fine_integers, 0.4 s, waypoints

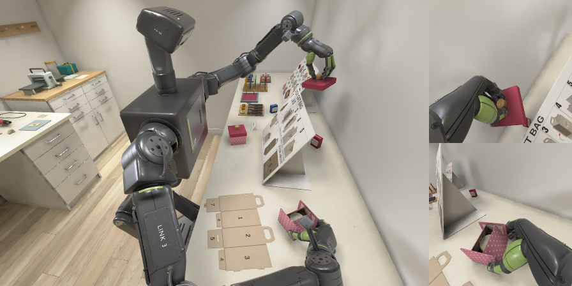R 462 -160 36, -38 61 -69, 85 53 0, 76, tips 16 5 125, 20 96 125, 4 96 126, -12 92 122, -28 94 108. L 522 283 374, 16 -1 -99, -89 43 -15, 16, tips 15 -33 124, 21 -63 125, 4 -63 125, -13 -58 121, -28 -60 110. Base. Camera 297 -545 641, -20 78 -59, 98 20 -7
46220,-15960,3608,-11604,-20896,-4904,7626,1553,476,12544,1984,9592,12497,434,9613,12585,-1232,9182,12167,-2796,9365,10763,52165,28300,37386,-16064,25424,-1460,1568,1498,-3259,12370,2066,-6324,12507,362,-6330,12507,-1277,-5835,12120,-2772,-6020,10951,0,0,0

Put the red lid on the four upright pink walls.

46239,-15919,3611,-11581,-20895,-4972,6129,1459,2475,12544,1937,8685,12605,482,8898,12590,-1240,9240,12169,-2802,9364,10779,47930,18887,38082,-15329,25468,-2419,148,1597,-4435,11987,2064,-5430,12240,453,-5836,12406,-1277,-5750,12119,-2776,-6029,10952,-29,-88,-3
